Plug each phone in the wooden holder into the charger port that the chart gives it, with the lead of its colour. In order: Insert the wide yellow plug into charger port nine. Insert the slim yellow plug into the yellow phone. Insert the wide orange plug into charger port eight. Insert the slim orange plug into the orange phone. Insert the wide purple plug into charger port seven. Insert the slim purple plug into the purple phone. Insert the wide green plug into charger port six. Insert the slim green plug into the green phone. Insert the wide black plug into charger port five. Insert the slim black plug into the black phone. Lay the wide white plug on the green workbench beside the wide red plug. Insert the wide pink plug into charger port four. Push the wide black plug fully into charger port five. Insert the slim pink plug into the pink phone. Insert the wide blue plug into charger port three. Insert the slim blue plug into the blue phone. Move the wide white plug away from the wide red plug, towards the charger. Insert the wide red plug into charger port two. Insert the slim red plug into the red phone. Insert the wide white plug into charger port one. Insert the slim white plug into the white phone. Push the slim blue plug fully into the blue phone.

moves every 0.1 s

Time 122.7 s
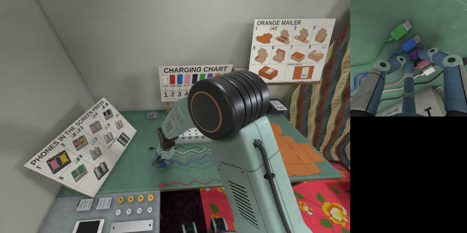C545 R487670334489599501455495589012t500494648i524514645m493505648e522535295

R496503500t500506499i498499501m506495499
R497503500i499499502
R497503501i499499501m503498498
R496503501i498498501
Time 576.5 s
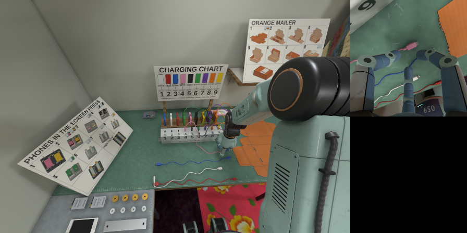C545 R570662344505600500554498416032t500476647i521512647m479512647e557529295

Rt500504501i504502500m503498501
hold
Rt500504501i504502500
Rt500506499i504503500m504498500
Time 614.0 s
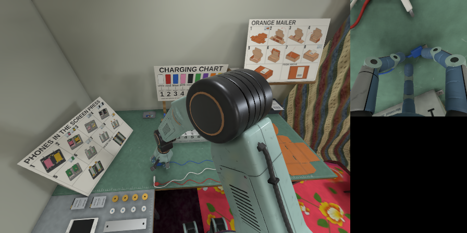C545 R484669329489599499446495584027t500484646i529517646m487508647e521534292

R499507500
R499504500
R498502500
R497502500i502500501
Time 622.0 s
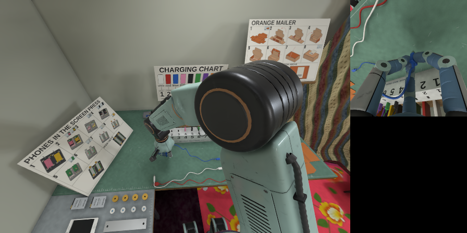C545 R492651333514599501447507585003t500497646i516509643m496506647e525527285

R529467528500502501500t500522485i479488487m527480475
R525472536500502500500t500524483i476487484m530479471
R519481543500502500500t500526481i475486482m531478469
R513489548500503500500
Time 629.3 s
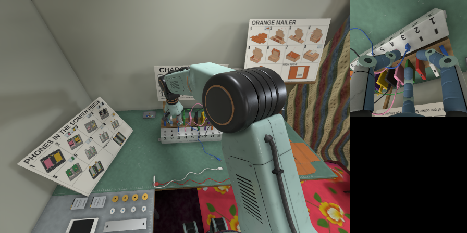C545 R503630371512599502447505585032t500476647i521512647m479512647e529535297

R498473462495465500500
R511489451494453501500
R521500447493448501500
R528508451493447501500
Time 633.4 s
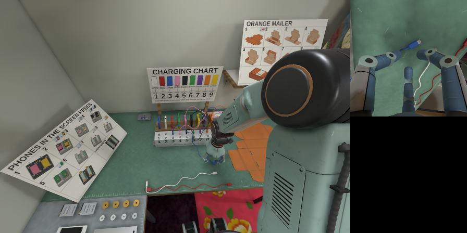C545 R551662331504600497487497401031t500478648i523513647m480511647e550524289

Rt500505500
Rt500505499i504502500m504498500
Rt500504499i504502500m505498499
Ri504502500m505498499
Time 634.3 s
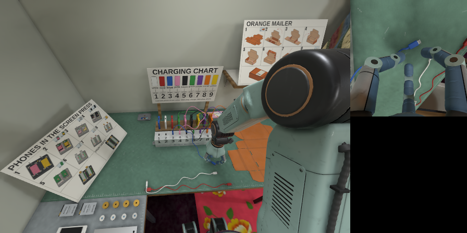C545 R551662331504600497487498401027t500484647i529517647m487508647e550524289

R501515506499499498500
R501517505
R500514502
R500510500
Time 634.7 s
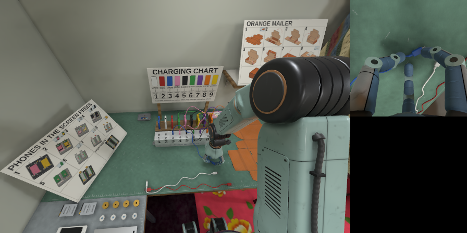C545 R552669333505600496488496401027t500484647i529517647m487508647e549529295

R500507500
R501504499
R502502499
R502502499i501501500
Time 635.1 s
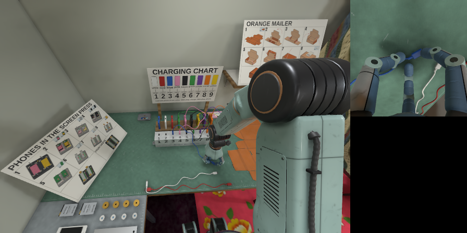C545 R552670333506600496488497401026t500484647i528516646m487508647e549530296

R502502498
hold
hold
hold
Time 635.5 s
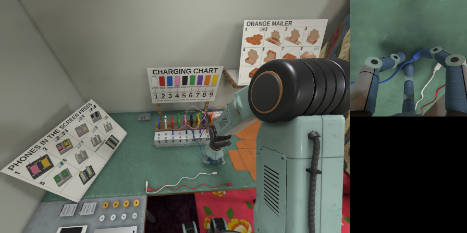C545 R553671332506600496488497401027t500484647i529517646m487508647e549530296

R500501500
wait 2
R501501499t500505500i497498501m504497500
R502501499
R503501498t500505500i497498501m504497500
R503502498t500505500i496498500m505497500
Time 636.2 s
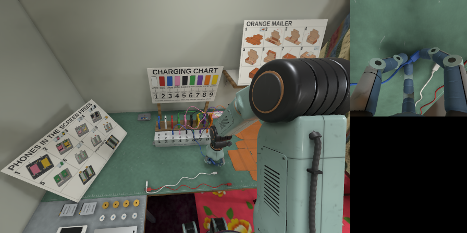C545 R553671331506600496488497401018t500489647i525515646m491505647e550530296

R503502498t500505500i496498500m505497500
R503501498t500506500m505497500
Rt500501499i497498500m501500499
R502501498i496497500
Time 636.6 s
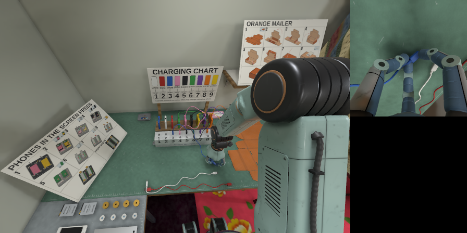C545 R554670331505600496488497401014t500491648i524514647m492504648e550530296

R502499498
R501496499t500502499i500499500m502500499
R501493500t500506498i495497498m507497497
R501489500t500507497i494496497m509495496
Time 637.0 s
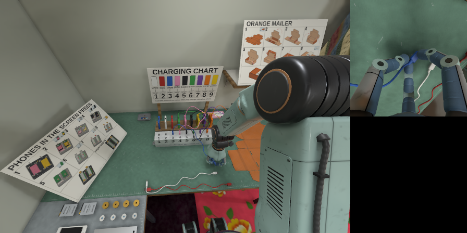C545 R555668331505600496488497401011t500493646i522513647m494504646e551528294

R500486500t500507497i492496497m509495495
R500486500t500507496i491495496m510494494
R500491500t500508496i490494496m510493494
R500497500t500505498i497498499m507494496
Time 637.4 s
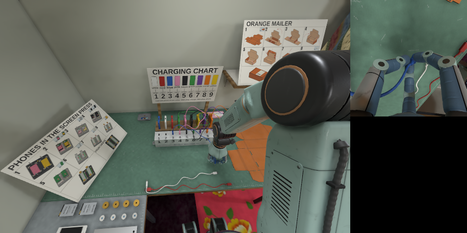C545 R555663330505600496488497401004t500494646i516509644m495505646e551525290

Ri500499500m506494496
Rt500506497i499499499m507494495
Rt500507496i497498498m509493494
R500500500501501500500
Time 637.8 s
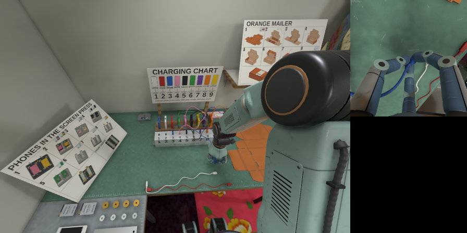C545 R555663331505600496488497401004t500495646i516509644m496505646e551525290

R499501498507504501500t500506498i498499500m507494496
R499503496513507502500t500507497i497498499m508493495
R499503495516509503500i496498499m509492494
R499503496516509504500t500508496m510492494
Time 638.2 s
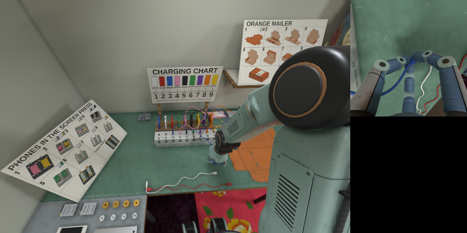C545 R554664330503599512478512403004t500495646i516509644m495505647e551523287

R499504496516509503500i495497498m511491493
R499504496515508502500i496497498m510492494
R499504498509505501500
R499505499502502501500
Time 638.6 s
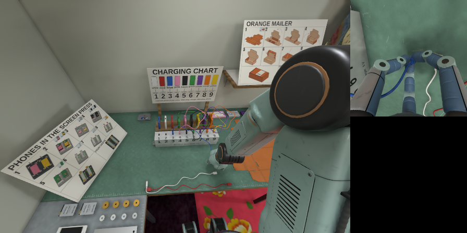C545 R554666329502595531467530410004t500495646i516509644m496505647e551523286

R499504501497500503500
R500502501494500504500
R502501500494500502500
R502501500497500501500
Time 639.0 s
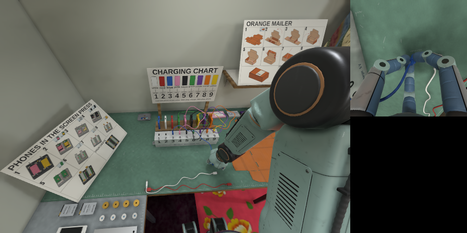C545 R554667329499597525466523409004t500495647i516509644m496505647e552524287

hold
hold
R500500500
hold
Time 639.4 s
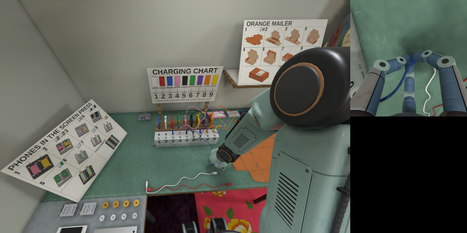C545 R554667329498597525466523409003t500495647i516508644m496505647e552524288

hold
hold
R499502501496499496500
R499503501492497492500
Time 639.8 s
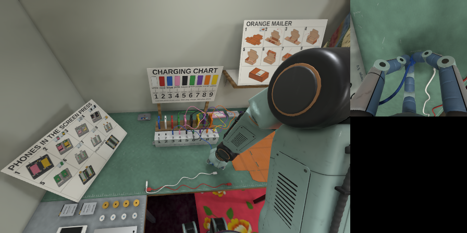C545 R554667329500597523467521408003t500495647i515508644m496505647e551524288

R498503502492498493500t500509495i495498498m511491492
R499503502494500497500t500510494i494497497m513490491
R500503501494502500500t500511494i492497497m514489490
R500502500494503501500
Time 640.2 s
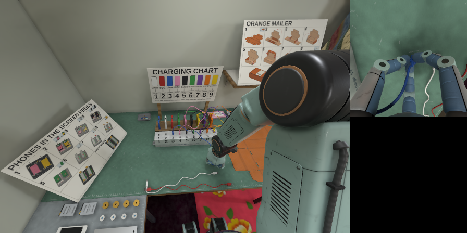C545 R553668329506599511468513406002t500495646i515508643m496505647e550525290

R500502500494503503500i493497498
R500502500495503505500
R499502500497502504500
hold
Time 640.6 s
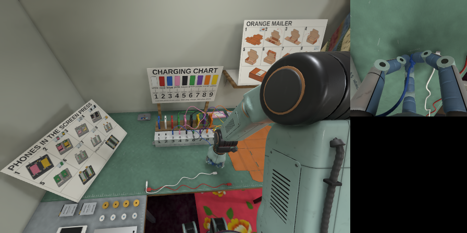C545 R553668329501600505464506407002t500495646i515507643m496505647e551526291

hold
hold
R500499499t500518489i485493492m522485483
R499495499t500526482i475487483m531480471
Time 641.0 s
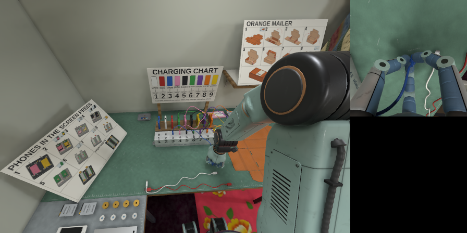C545 R553668329501600505464505407002t500495646i514508643m496505647e551526291

R492487497500504500500t500524483i478488485m529481473
R482480495500510500500t500519488i484492491m523484481
R469478493500524500500
R459479493499536500500t500521486i481490488m526482477
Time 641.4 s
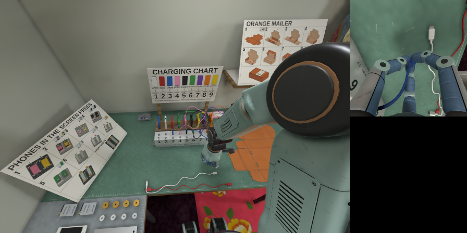C545 R543659327503600505442506419001t500496646i514507643m497505647e548521284

R452483495499543500500t500523483i478488485m528480473
R448489497500545499500t500526481i475487482m531479469
R446492497500545499500i475487483
R444493497501546499500t500525482
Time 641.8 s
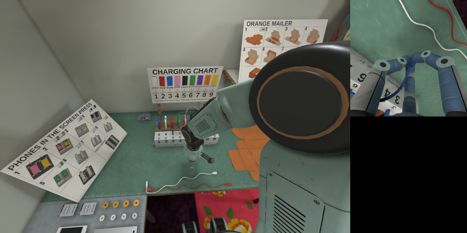C545 R521654325508600502404508473001t500496646i514507643m497505646e539520280

R444490500502547499500m530479470
R445485505502548499500
R451479513502547498500
R457472521503547498500
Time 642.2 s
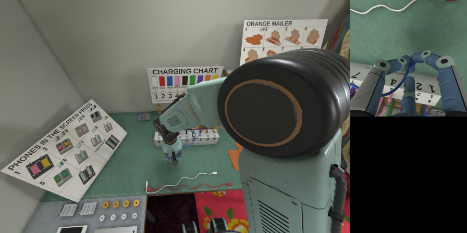C545 R498646329513599499410512542001t500496646i514507643m497505646e530523281

R462468527504548497500
R465467529504546497500
R467468532504535498500
R469470534502519499500
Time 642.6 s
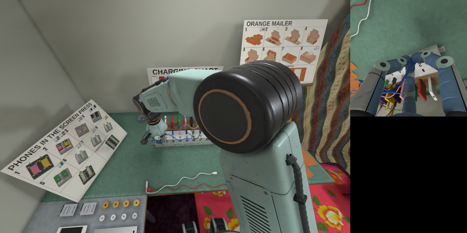C545 R483632342516599496449511585001t500496646i514507643m497505646e523528285

R477477541501508499500
R486485550
R493493557
R497498558
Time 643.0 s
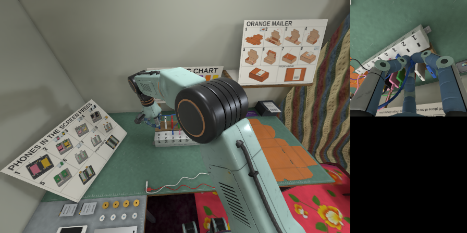C545 R477626364516599495453512588001t500496646i514507643m497505646e517540296

R500501555
R500503550
R501508541
R502516530
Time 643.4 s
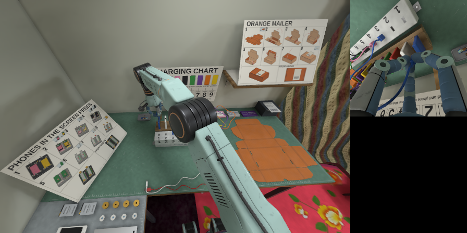C545 R477627383516599495453512587001t500496646i514507643m497505646e512561310

R502518522
R502516516
R502510509t500522485i479489487m527481475
R501504503t500518489i484492491m523483481
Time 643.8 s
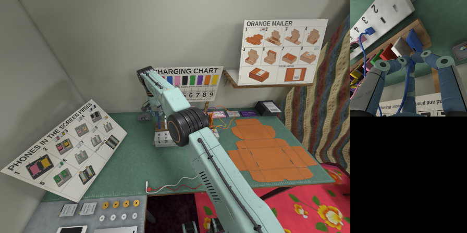C545 R478633389516599496453511587001t500496646i514507643m497505646e510574315

R500501501
Rt500519488i483491490
Rm523483480
hold
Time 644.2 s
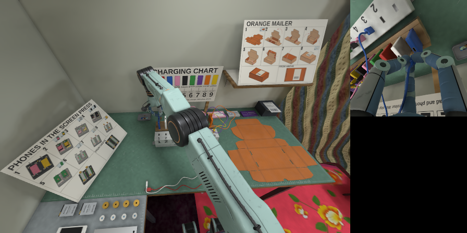C545 R478633389516599496453511587001t500496646i514507643m497505647e510575315

hold
hold
R502500500 B500502500
R506500500 B500505500
R508500501 B501509500
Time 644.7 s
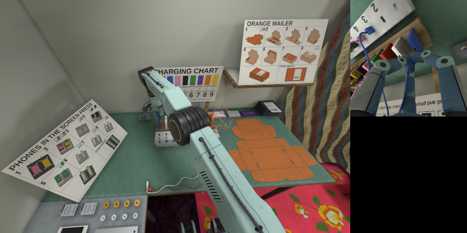C545 R480633389516599496453511587001t500496646i514507643m497505647e511573315

R509499501 B501511500
R511500501 B501512500
R514500500 B501513500
R514500500 B501514500
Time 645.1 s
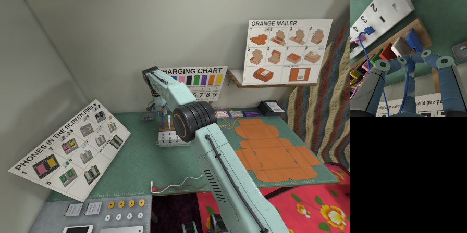C545 R484633389516599496453511587001t500496646i514507643m497505647e514567315

R514499501 B501515500
R513500501 B501514500
R512500501 B501512500
R511500501 B500510500
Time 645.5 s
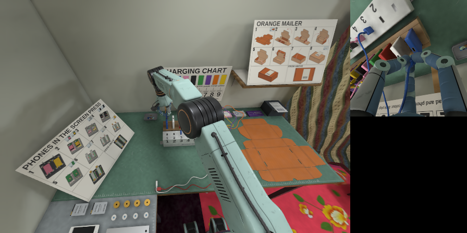C545 R491633389516599496453511587001t500496646i514507643m497505647e518563314

R508499500 B500508500
R505499499 B500505500
R503500500
hold
